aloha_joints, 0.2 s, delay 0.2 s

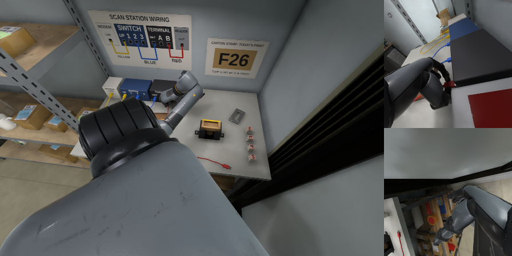R joints -60 32 -11 138 54 -45 83, 226 -169 19, 23 94 -26, 33 -32 -89, 96, tips 17 -13 122, 29 106 123, 6 107 125, -18 107 121. L joints -1 23 22 86 -14 -110 130, 312 628 35, 9 19 -98, 91 -41 0, 4, tips 17 -30 107, 25 -57 109, 6 -45 63, -14 -43 56. Torso joints 772. Base. Head 56 56. Camera 90 60 655, 31 47 -83, 83 -56 0
[-0.020, 0.408, 0.382, 1.494, -0.242, -1.915, 2.269, 0.05, 0.017, -0.030, 0.107, 0.025, -0.057, 0.109, 0.006, -0.045, 0.063, -0.014, -0.043, 0.056, -1.042, 0.561, -0.189, 2.406, 0.942, -0.790, 1.441, 1.00, 0.017, -0.013, 0.122, 0.029, 0.106, 0.123, 0.006, 0.107, 0.125, -0.018, 0.107, 0.121, 0.772, 0.000, 0.000, 0.000, 0.979, 0.972]

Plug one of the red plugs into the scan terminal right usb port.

[0.003, 0.423, 0.383, 1.457, -0.235, -1.903, 2.266, 0.00, 0.019, -0.036, 0.105, 0.025, -0.050, 0.105, 0.006, -0.045, 0.064, -0.013, -0.042, 0.057, -1.040, 0.559, -0.191, 2.406, 0.937, -0.792, 1.444, 1.00, 0.017, -0.013, 0.122, 0.029, 0.106, 0.124, 0.006, 0.107, 0.125, -0.018, 0.107, 0.121, 0.772, 0.000, 0.000, 0.000, 0.978, 0.971]
